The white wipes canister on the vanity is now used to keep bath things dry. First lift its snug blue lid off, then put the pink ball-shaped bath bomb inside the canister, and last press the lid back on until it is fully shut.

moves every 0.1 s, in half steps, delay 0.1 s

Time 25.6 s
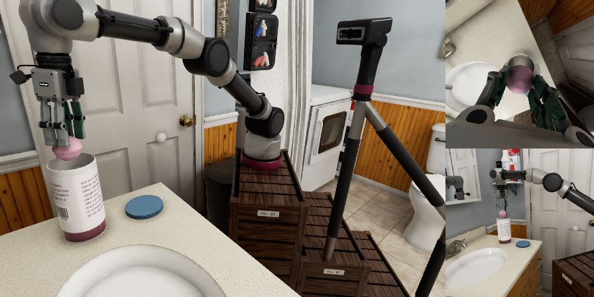C522 R414555394497600497507503600047

R502520501503500497500
R502540501503500495500
R503548503503500495500
R503544503
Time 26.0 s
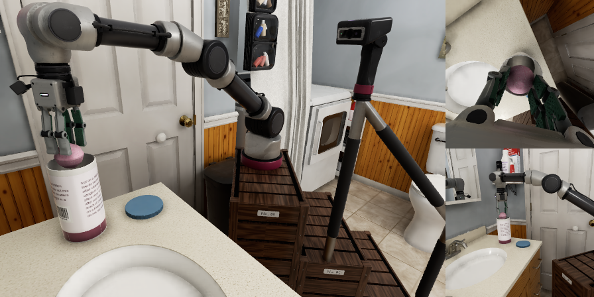C522 R414559393499600499507501600047

R502536501
R502528501
R502528501
R502534501
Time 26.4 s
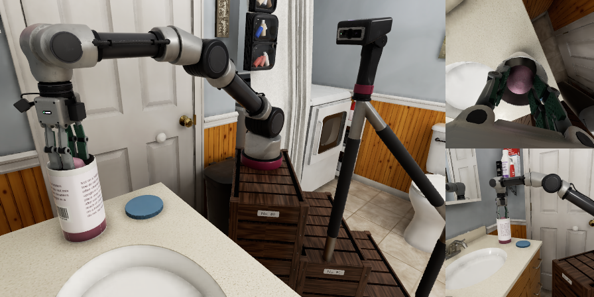C522 R414569394500600499507501600047

R502544501
R502548501
R502548501
R502548501
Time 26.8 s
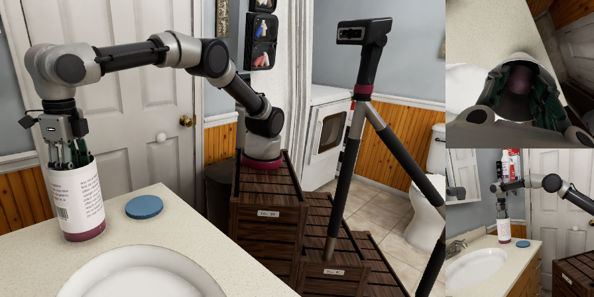C522 R414578394500600499507501600047

R502546501
R502540501
R502532501
R502524501
